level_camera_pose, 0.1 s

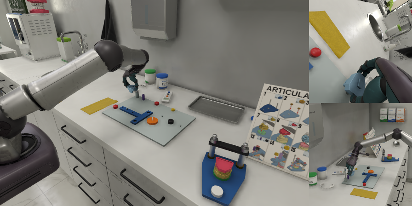R -137 443 1028, 16 96 25, -84 0 54, 52, tips 15 14 124, 24 81 126, 6 80 125, -10 41 57, -22 41 52. Base. Camera 549, 0 48 88, 100 1 0
R466611507516596525416500554052t500500500i500500500m500500500r500500500l500500500 B500500500

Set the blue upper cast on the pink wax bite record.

R466611507516596525416500554038t500509499i500496500m500496499r499502499
